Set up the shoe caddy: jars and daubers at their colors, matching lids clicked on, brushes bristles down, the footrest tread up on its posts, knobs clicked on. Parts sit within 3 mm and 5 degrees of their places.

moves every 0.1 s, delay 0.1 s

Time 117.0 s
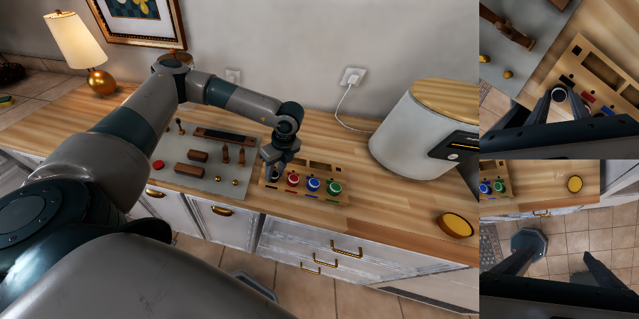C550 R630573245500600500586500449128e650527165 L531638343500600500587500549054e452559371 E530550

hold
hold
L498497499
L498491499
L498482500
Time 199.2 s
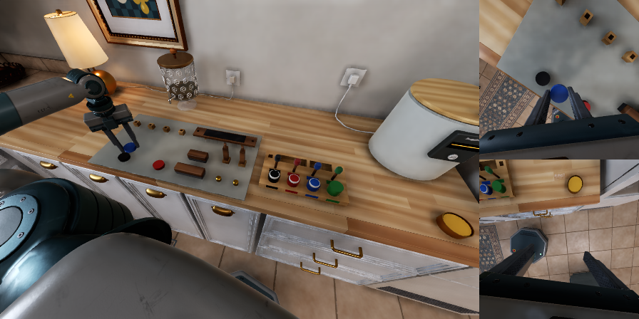C550 R631573245500600499586500449128e651527166 L392629373499600500587500549044e349557300 E530550

L576491483e516494538
L576491483e520493543
L576491483e524491547
L576492483
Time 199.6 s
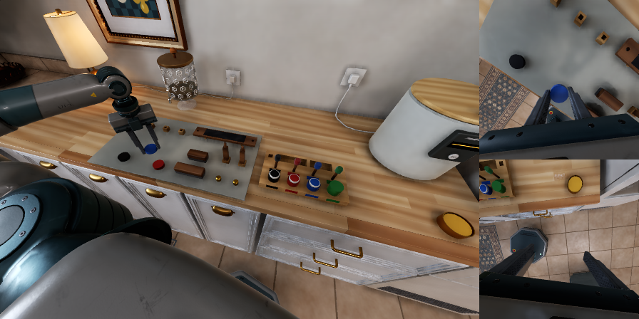C550 R631572245500600499586500449128e650527166 L415626368500600500587500549044e353555311 E530550

L576492483
L575491483
L575491483e546486557
L575491483e552483558
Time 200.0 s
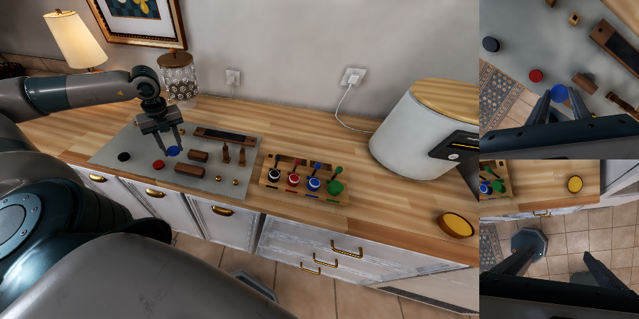C550 R631572245500600499586500449128e650527166 L439623363500600500587500549044e363552327 E530550

L575491482e556483557
L575491482
L575491482
L575491482
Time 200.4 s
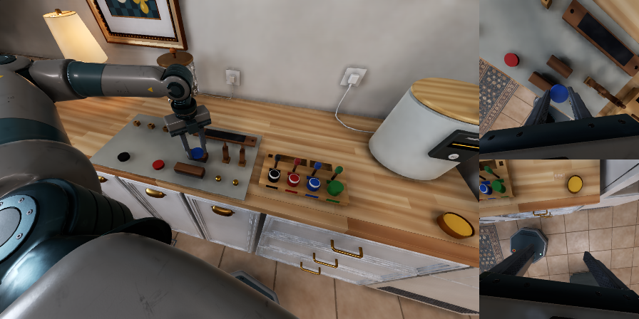C550 R631572245500600499586500449128e650527165 L463621358500600500587500549044e380546345 E530550

L575491482
L575491482e579487540
L575492482e581487535
L575492482e582488529
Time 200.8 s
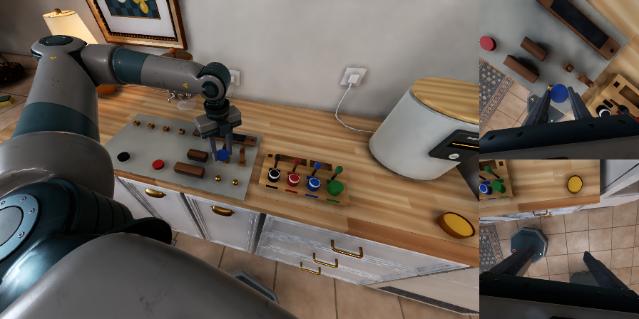C550 R631572245500600499586500449128e650527165 L487618352500600500587500549044e403542360 E530550

L574493482e582490523
L574493482e583491517
L574492482e584491511
L574492482e581494507
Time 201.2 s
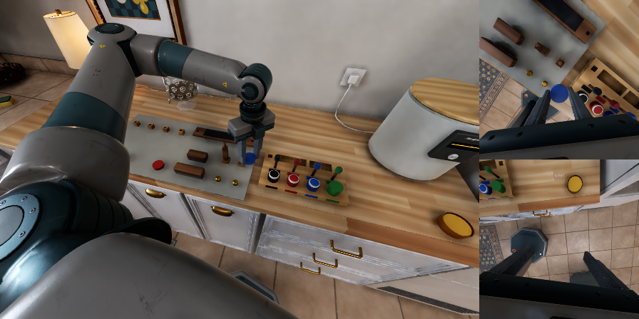C550 R630573245500600499586500449128e650527165 L511616347500600500587501549044e429539369 E530550

L574493482e580495502
L574493482e579496497
L574494482e577497493
L574495482e577498488
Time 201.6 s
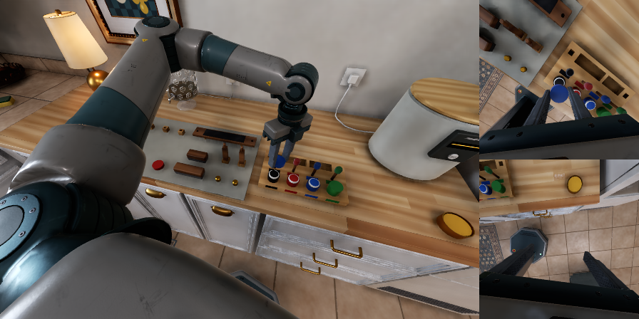C550 R630573245500600500586500449128e650527165 L535614341499600500587501549044e455536370 E530550

L570497483
L563502484
L549507487
L531512492
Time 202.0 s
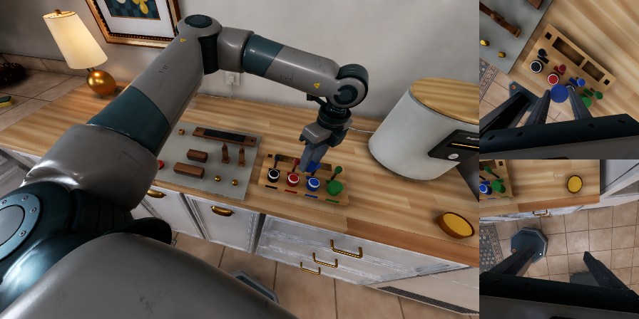C550 R630573245500600500586500449128e649527165 L557613336499600499587501549044e478536366 E530550

L516512496
hold
hold
hold
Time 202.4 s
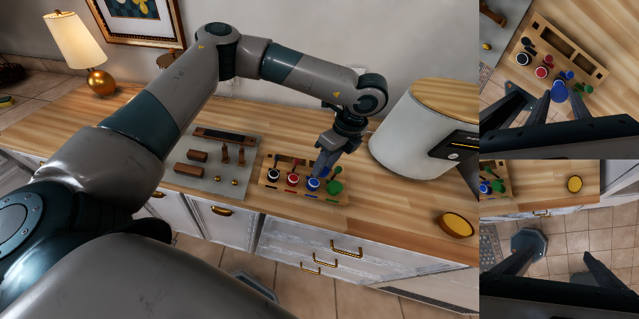C550 R630572245500600500586500449128e649527165 L566617334500600500587500549044e486538364 E530550

hold
hold
hold
L497499500
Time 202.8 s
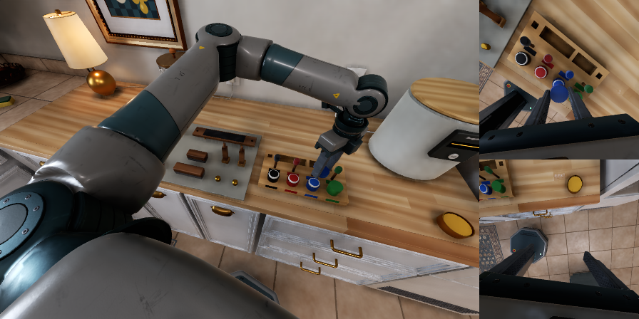C550 R630572245500600500586500449128e649527165 L566617334500600500587500549044e486539364 E530550

hold
hold
hold
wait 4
L498507499
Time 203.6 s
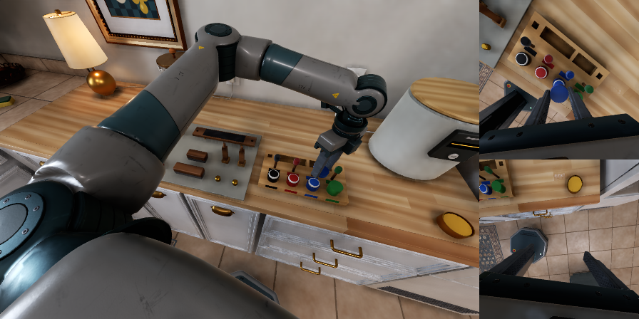C550 R630572245500600500586500449128e649527165 L566617334500600500587500549044e486539364 E530550

L498516499
L498529499
L498536500
L498535500
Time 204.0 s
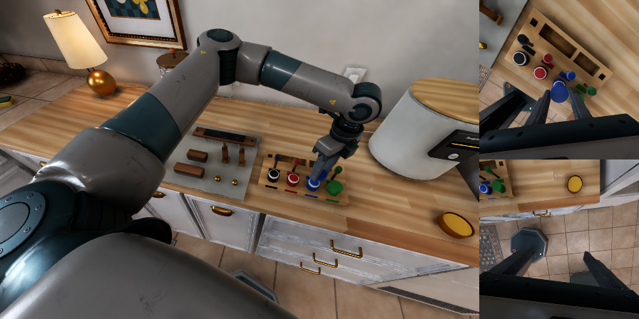C550 R630572245500600500586500449128e649527165 L566624334500600500587500549044e487543364 E530550

L498529500
L499520500
L498514499
hold
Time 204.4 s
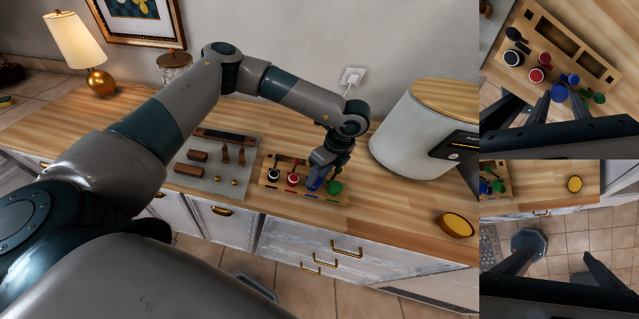C550 R630572245500600500586500449128e649527165 L565632334500600500587500549044e487548364 E530550

L499503499
hold
L499500500
hold
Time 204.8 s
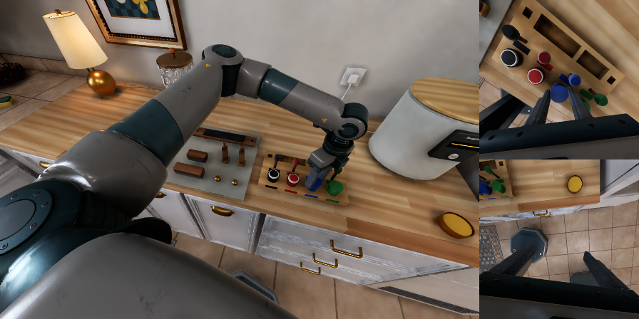C550 R630572245500600500586500449128e649527165 L566633334500600500587500549044e487549364 E530550

hold
L498503500
L498506499
L498509499
L498510500
L498510499
hold
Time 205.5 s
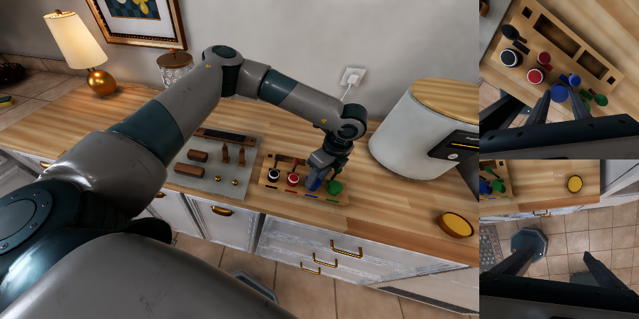C550 R630572245500600500586500449128e650527166 L566634334501600500587499549044e488550364 E530550

hold
L498503499
L498496499
L498490499
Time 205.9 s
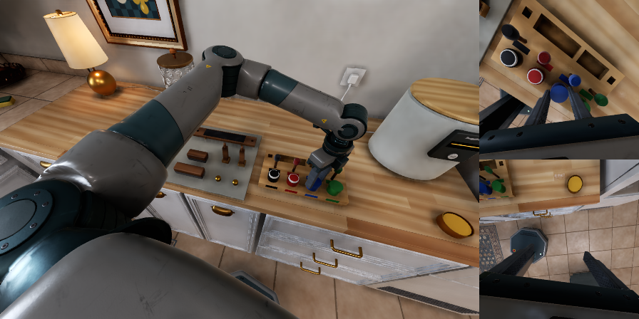C550 R630573245500600500586500449128e650527166 L566634334501600500587499549044e488550364 E530550

L498485499
L498483499e501486499
L498487499e501488499
L498492500e502494499
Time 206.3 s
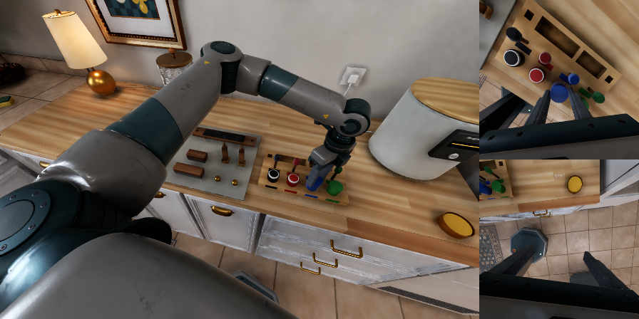C550 R630572245500600500586500449128e649527165 L565630333500600500587500549044e487547364 E530550

L499495500
hold
hold
hold
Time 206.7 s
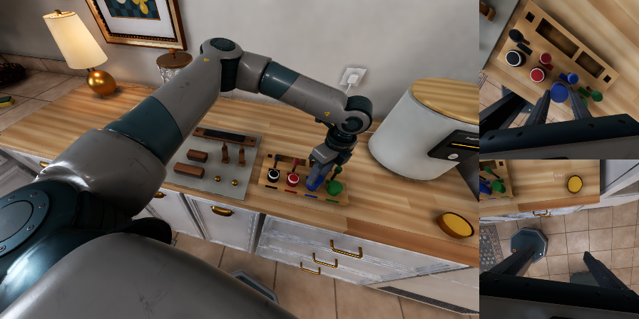C550 R630573245500600500586500449128e649527165 L566629334500600500587500549044e487546364 E530550

hold
L498504499
L498510499
L498514499
L499514500
L499509500
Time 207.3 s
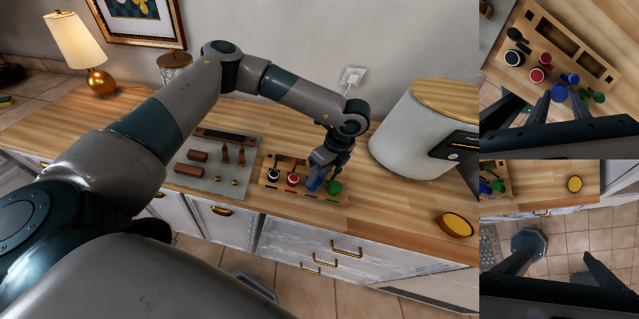C550 R630573245500600500586500449128e649527165 L565632334500600500587500549044e487548364 E530550

hold
hold
hold
hold
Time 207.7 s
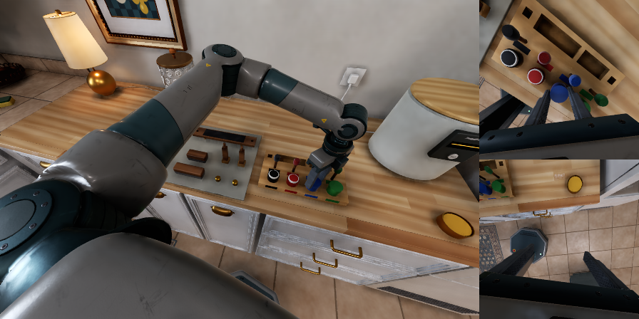C550 R630573245500600500586500449128e649527165 L565634334500600500587500549044e487549364 E530550

L499500499500500500520
hold
hold
hold
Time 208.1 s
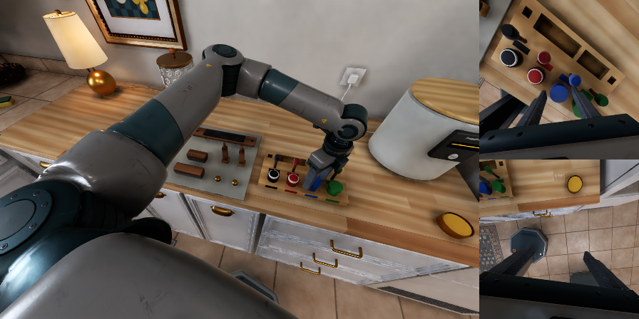C550 R630573245499600500586500449128e649527165 L566634334500600500587500549064e487549364 E530550

L498498500
L498491500
L498482500
L499469500
L498460500
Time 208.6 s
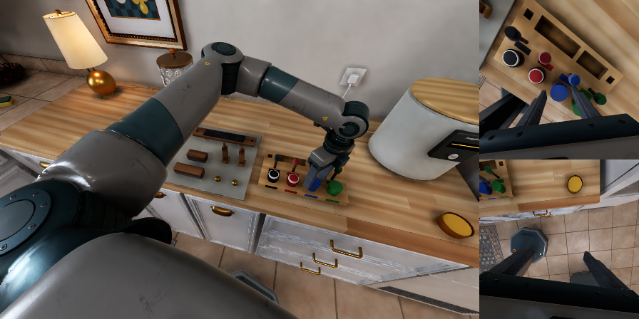C550 R630573245500600500586500449128e649527165 L565631334500600500587500549064e487548364 E530550

L492458502
L482463504
L465472509
L449481514
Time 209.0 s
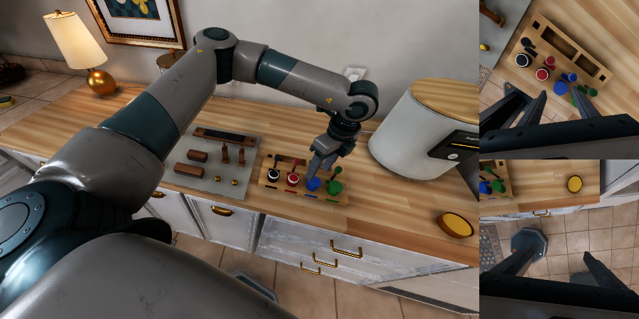C550 R630573245499600500586500449128e649527165 L563619335500600500587500549064e484541365 E530550

L436488518e438491514
L429494519e433495512
L426496520e428496509
L426497519e425500506
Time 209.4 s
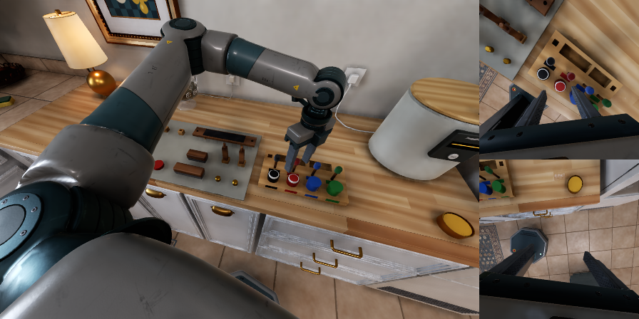C550 R630572245499600500586500449128e650527165 L544615340501600500587499549064e467537369 E530550

L425498519500500501500e423502502
L425498518e424501497
L424499518
L424498517
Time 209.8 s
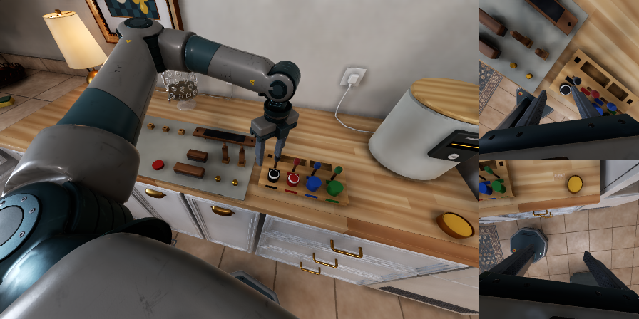C550 R630572245499600500586500449128e650527165 L521615346501600500587499549064e442537370 E530550

L424500516
L424502515
L425505513e422509473
L425508512
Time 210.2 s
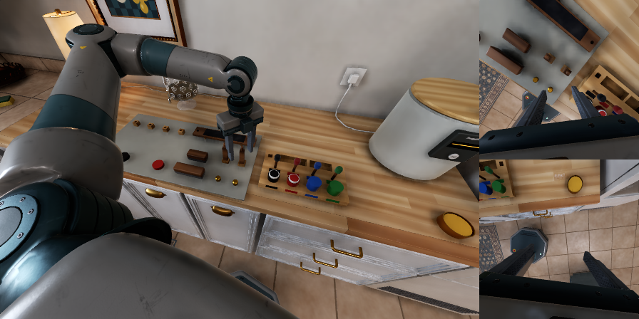C550 R630572245499600500586500449128e650527165 L497615352501600500587499549064e416539365 E530550

L425510512
L425512511
L425513511
L425514509
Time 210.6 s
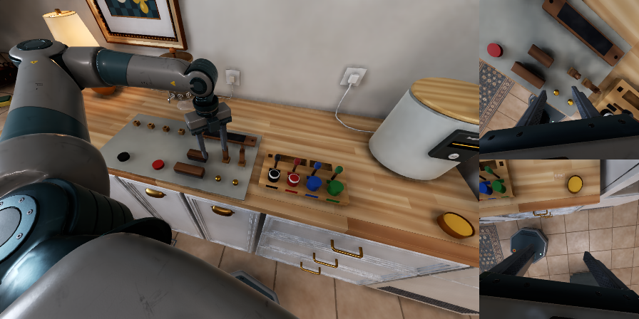C550 R631572245499600500586500449128e650527165 L474618356501600500587499549064e392543354 E530550

L425514509
L425514508
L425513508
L425513507
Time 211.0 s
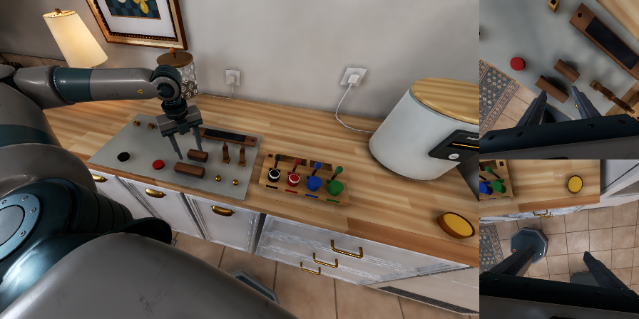C550 R631572245500600500586500449128e650527165 L451623360501600500587499549064e371549337 E530550

L425514506
L427515506
L434518505e473509451
L444520504e481508461
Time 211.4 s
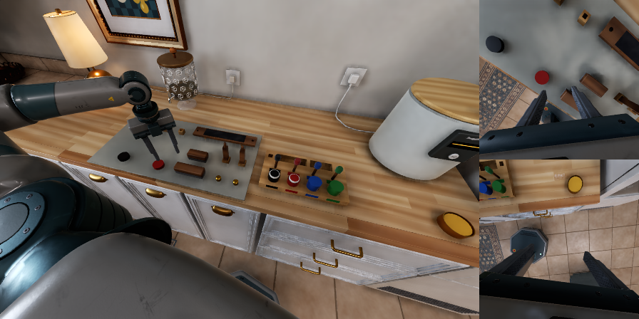C550 R631572245500600500586500449128e650527166 L428627362501600500587499549064e357553318 E530550

L461520502e489508475
L477518501e494503487
L489513500e498501495
hold
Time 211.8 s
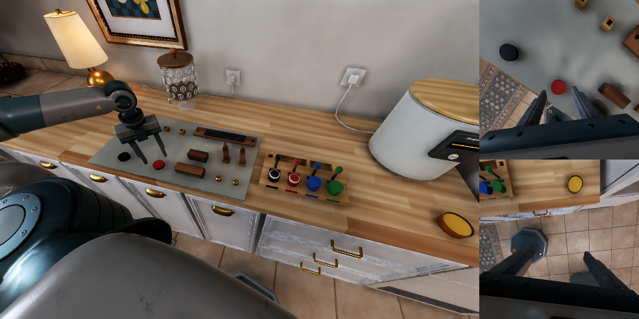C550 R631572245500600500586500449128e651527166 L415635363500600500587500549064e352556308 E530550

hold
hold
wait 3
L502499499
hold
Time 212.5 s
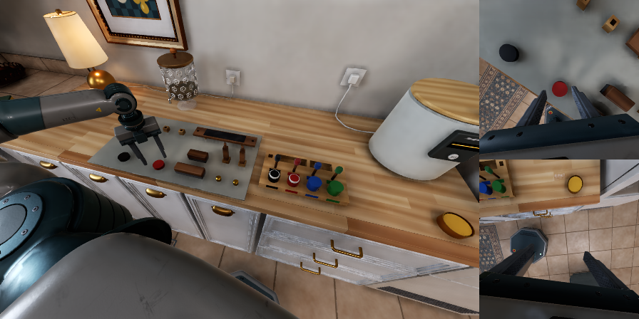C550 R631572245500600500586500449128e650527166 L415635363500600500587500549064e351556307 E530550

hold
hold
hold
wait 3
L500505498
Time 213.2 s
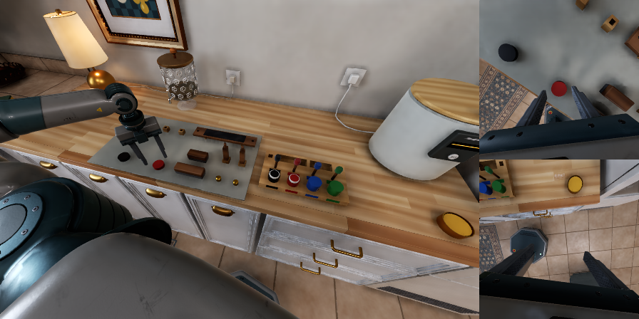C550 R631572245500600500586500449128e650527166 L415635363500600500587500549064e352556308 E530550

L500510498
L500518498
L500523499
L499522499
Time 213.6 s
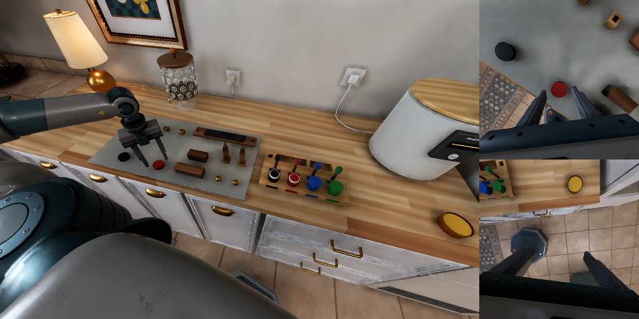C550 R631572245500600500586500449128e650527166 L415639363500600500587500549064e352556308 E530550

L499518499
hold
L500504499500500500500
hold
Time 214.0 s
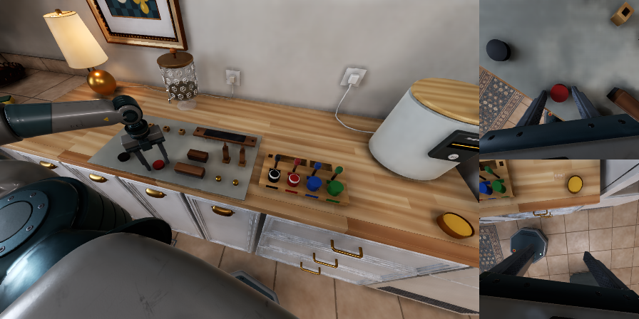C550 R631572245500600500586500449128e650527166 L415645363500600500587500549064e352555310 E530550

hold
hold
L500499499500500500460
L500499499500500500460
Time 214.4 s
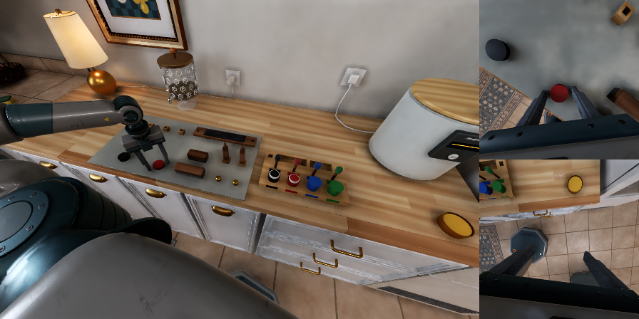C550 R631572245500600500586500449128e650527166 L415645363500600500587500549063e353555310 E530550

L500499499500500500460
L500499499500500500490
L500498499500500500490
L500492499500500500490
L500484499
L503473499
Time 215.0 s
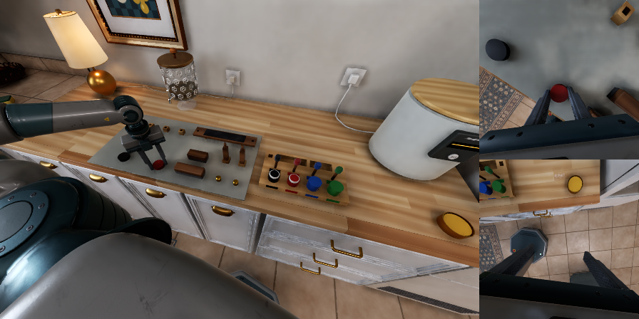C550 R631572245500600500586500449128e650527166 L415644363500600500587500549044e353555310 E530550

L509466499
L525465497
L542468495
L557473493
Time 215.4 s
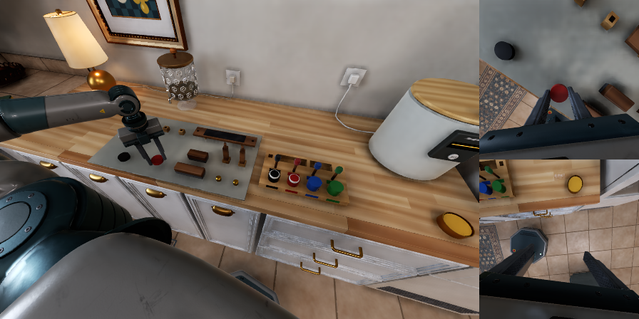C550 R631572245500600500586500449128e651527166 L418635363500600500587500549044e353555310 E530550

L566478493
L570481492
Re500500499 L572482491e542487558
L572482490500500499500
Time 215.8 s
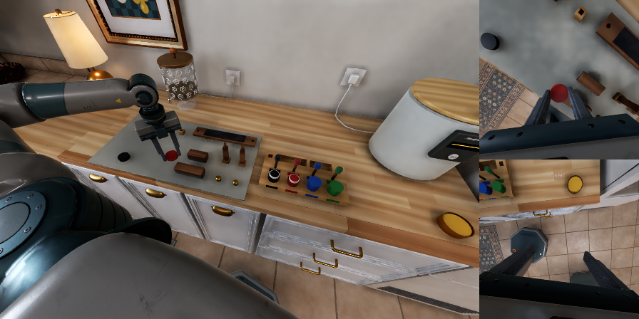C550 R631572245500600499586500449128e650527166 L437628361499600500587501549044e361552325 E530550

L572481489
L571482488
L572482488
L571483488e567481549
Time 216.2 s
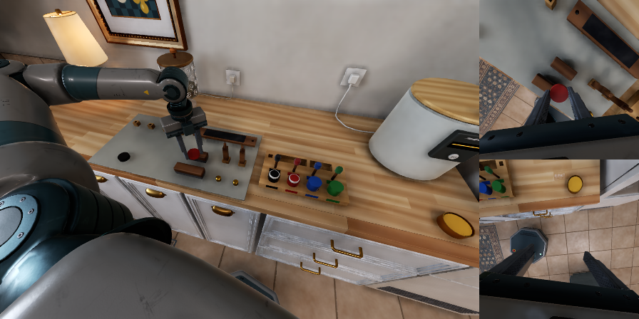C550 R631572245500600499586500449128e650527165 L462621358499600500587500549044e382546347 E530550

L572483488e568480545
L571483487e571479540
L571484485
L571486485
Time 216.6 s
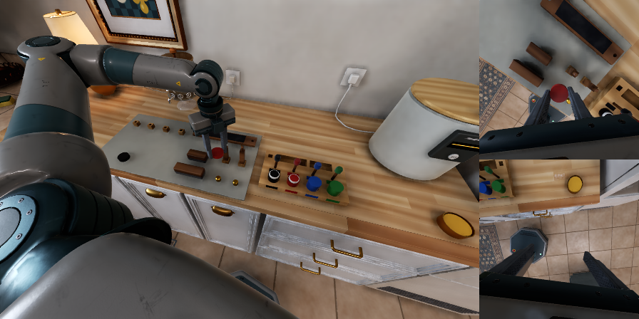C550 R631572245500600499586500449128e650527165 L482617354500600500587501549044e398541358 E530550

L572490484
L572494483e580490522
L572495482e580491517
L572496481e580492512
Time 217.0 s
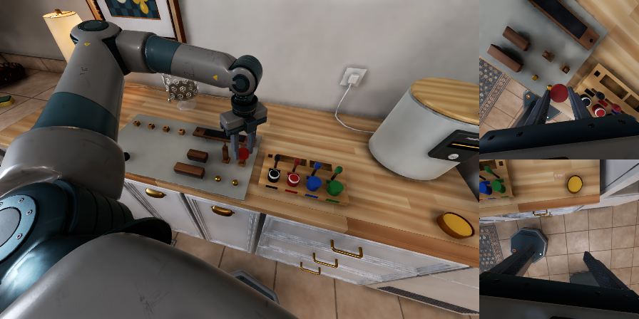C550 R630572245500600499586500449128e650527165 L505613350499600500587501549044e423537367 E530550

L571496481e578494507
L571497480e579495502
L569498481
L563502482
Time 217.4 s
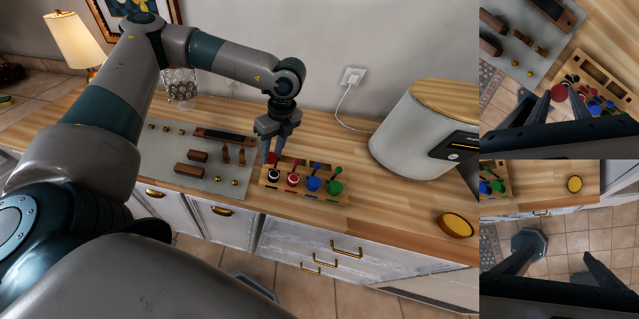C550 R630573245500600499586500449128e650527165 L528613344499600500587501549044e448535370 E530550

L553507485
L536512489
L520514494
L508511497
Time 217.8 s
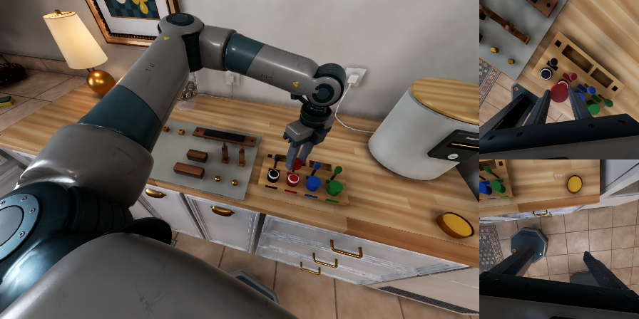C550 R630573245500600500586500449128e649527165 L546614339499600500587501549044e467535368 E530550

hold
hold
hold
hold
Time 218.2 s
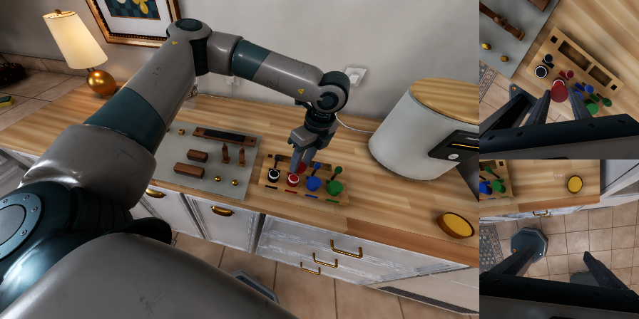C550 R630572245500600500586500449128e650527165 L549617338500600500587500549044e470537368 E530550

hold
L498499500
L497499500
hold
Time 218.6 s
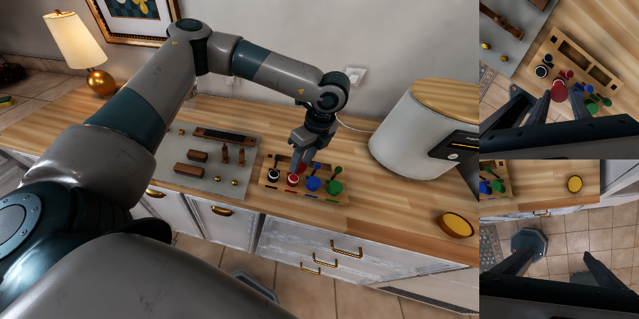C550 R630573245500600500586500449128e649527165 L549617338500600500587500549044e470537368 E530550

L497499500
hold
hold
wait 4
L498507500
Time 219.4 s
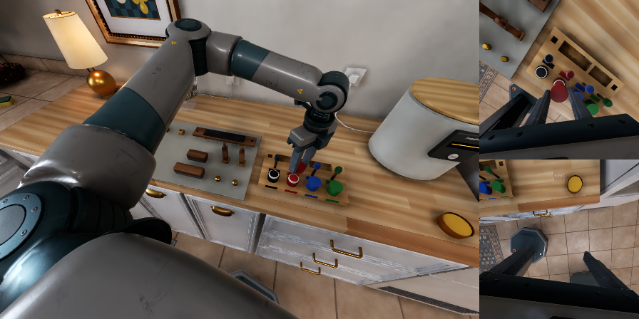C550 R630573245500600500586500449128e649527165 L548617338500600500587500549044e469537368 E530550

L498516500
L498528499
L499536499
L499535499
